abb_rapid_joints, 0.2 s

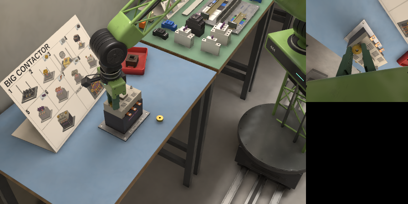R joints -10 46 79 0 55 -1, 982 160 126, 0 0 -100, 20 -98 0, 25. Torso joints 629. Base. Camera 1154 1017 1024, -24 -66 -71, -94 34 1
MoveAbsJ [-9.9,46.4,78.5,-0.1,55.1,-1.5], vmax, fine, tool0;
g_MoveTo 24.5;
Set_torso [629.5];
Set_base [0.0,0.0,0.0];

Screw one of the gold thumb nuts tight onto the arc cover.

MoveAbsJ [-9.9,46.4,78.3,-0.1,55.2,18.4], vmax, fine, tool0;
g_MoveTo 15.6;
Set_base [0.0,-0.1,0.0];
